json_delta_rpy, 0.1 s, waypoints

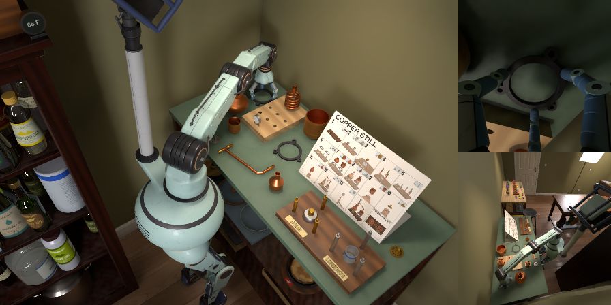R 614 344 880, 0 1 -100, 99 -11 0, 96, tips 0 -56 146, 49 28 147, -49 28 146. Base. Camera -386 -792 2157, 38 54 -75, 82 -57 0

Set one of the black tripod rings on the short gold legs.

{"arm": {"position": {"x": -0.1, "y": 0.0, "z": -3.9}, "rotation": {"roll": 0.0, "pitch": 0.1, "yaw": 0.0}, "grip": 0.59, "thumb": {"thumb_x": 0.0, "thumb_y": 7.0, "thumb_z": -0.1}, "index": {"index_x": -3.9, "index_y": -1.9, "index_z": 0.0}, "middle": {"middle_x": 5.1, "middle_y": -3.0, "middle_z": 0.0}}, "base": {"forward": -0.1, "left": 0.0, "turn_left": 0.0}}
